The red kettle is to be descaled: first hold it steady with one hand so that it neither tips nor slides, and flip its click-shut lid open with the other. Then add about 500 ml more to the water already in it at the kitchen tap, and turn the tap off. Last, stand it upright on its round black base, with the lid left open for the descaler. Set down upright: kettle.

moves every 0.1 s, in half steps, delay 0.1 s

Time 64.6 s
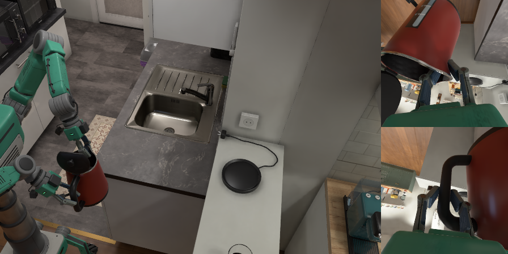C546 R413780414571570493509500600024e334721346 L417770459538587468509531595012e362708554

B521442521
B520444520
B518449518
B515456516
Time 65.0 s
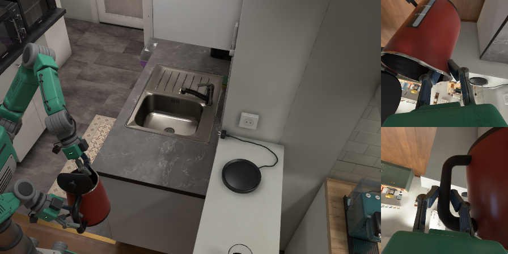C546 R421781394571570498503500600024e347721324 L422770439540587471503531595012e361709533

B512465512
B509474509
B505486505
B503496502
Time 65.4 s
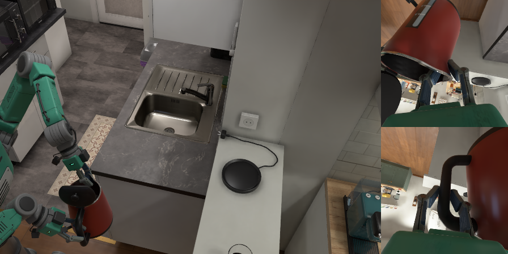C546 R426781383571570500500500600024e356720310 L426770429541587472500530595012e361709520

B508500502
B517499504
R502498502500500502500 B526498506
B535498508
